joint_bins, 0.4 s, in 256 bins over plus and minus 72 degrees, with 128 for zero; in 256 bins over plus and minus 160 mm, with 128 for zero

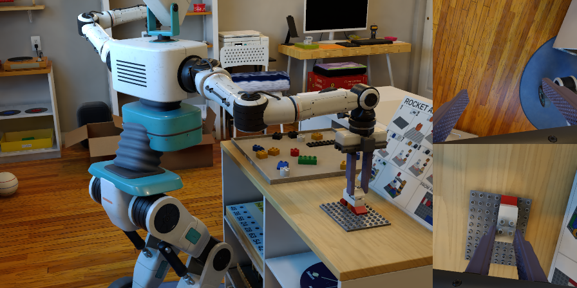R joints 106 116 -101 89 -97 94 90, 199 -677 71, 0 1 -100, 89 -45 0, 31. L joints -9 110 17 93 110 -97 9, 383 503 238, 0 0 -100, 0 -100 0, 128. Torso joints 243. Base. Camera -940 -1389 640, 63 71 -32, 74 -67 -3

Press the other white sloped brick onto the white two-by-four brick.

127 128 125 127 128 124 128 0 128 128 128 128 128 128 128 255 128 128 128 128
